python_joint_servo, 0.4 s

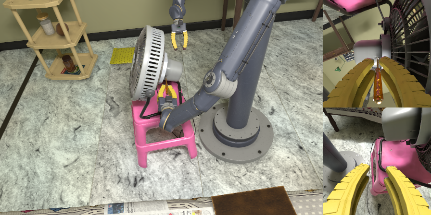R joints 57 51 -123 95 -11 20 -143, 370 -202 658, 0 77 -64, 100 0 0, 35. L joints 32 29 -80 44 -34 88 -2, 471 140 656, 3 -100 -3, 96 2 26, 10. Camera 424 1111 1589, 6 -67 -74, -100 2 -10
right.servo_j([0.992, 0.882, -2.150, 1.650, -0.200, 0.348, -2.500])
right.gripper.move(0.035)
left.servo_j([0.551, 0.514, -1.399, 0.765, -0.599, 1.528, -0.040])
left.gripper.move(0.010)

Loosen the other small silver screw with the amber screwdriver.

right.gripper.move(0.034)
left.servo_j([0.589, 0.548, -1.523, 0.831, -0.491, 1.475, 0.651])
left.gripper.move(0.000)
